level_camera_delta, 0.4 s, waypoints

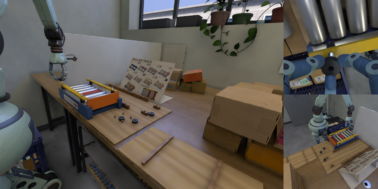R -486 212 795, 1 100 -1, 4 -1 -100, 23, tips 0 -18 146, 17 10 146, -18 10 146. Base. Camera 1108, 2 34 94, 100 -6 0

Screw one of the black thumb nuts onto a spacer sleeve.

R502511501500497500485t500509496i489493494m513492493
